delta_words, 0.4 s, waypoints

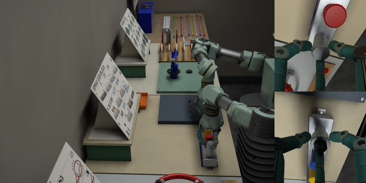R 298 946 1571, 0 100 0, 88 0 -48, 39, tips 0 -27 146, 24 14 146, -24 13 146. L 273 943 1316, 0 100 0, 72 0 69, 36, tips 0 26 146, 22 -13 146, -23 -13 147. Base. Camera 1037, -2 46 89, 100 5 0

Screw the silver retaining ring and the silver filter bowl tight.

R up 2 ccw 65 open 3t500499500i501501500m500500500 L up 1 ccw 65 open 3t500501500i502500500m499499500 B500500500
